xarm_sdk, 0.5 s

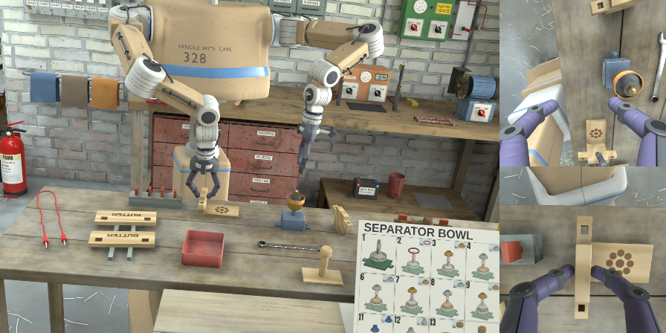R 262 -44 63, -16 5 -99, 31 95 0, 19, tips 0 -18 146, 0 17 146. L 311 261 180, 0 -10 -99, 95 -30 3, 63, tips 0 40 146, 0 -39 147. Base. Camera 1776 -400 812, -88 29 -38, 28 96 9
right.set_servo_cartesian([261.8, -44.1, 63.3, 179.8, -9.5, 162.0])
right.set_gripper_position(125)
right.move_thumb(0.0, -18.3, 145.6)
right.move_index(0.0, 16.9, 146.4)
left.set_servo_cartesian([311.0, 261.2, 179.9, 178.5, 5.6, 72.4])
left.set_gripper_position(425)
left.move_thumb(0.0, 40.4, 146.1)
left.move_index(0.0, -39.3, 146.5)
base.move(0.0, 0.0, 0.0)

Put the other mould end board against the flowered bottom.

right.set_servo_cartesian([271.3, -82.9, 135.0, 178.3, -7.5, 162.2])
right.set_gripper_position(268)
right.move_thumb(0.0, -28.5, 145.7)
right.move_index(0.0, 28.8, 146.4)
left.set_servo_cartesian([365.3, 306.9, 165.0, 177.3, 2.8, 46.1])
left.set_gripper_position(324)
left.move_thumb(0.0, 32.9, 146.1)
left.move_index(0.0, -31.6, 146.5)
base.move(0.1, -0.1, 0.0)
